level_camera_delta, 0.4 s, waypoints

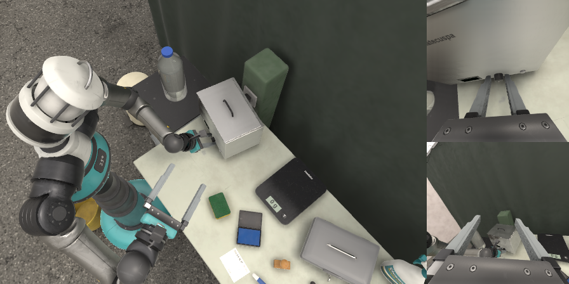R -75 738 234, 45 7 89, 80 40 -44, 80. L -24 1186 544, 56 73 40, 41 18 -90, 30. Camera 1988, -1 91 41, 100 1 0

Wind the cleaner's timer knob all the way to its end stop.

R500500500500500500500 L499502503457500480500
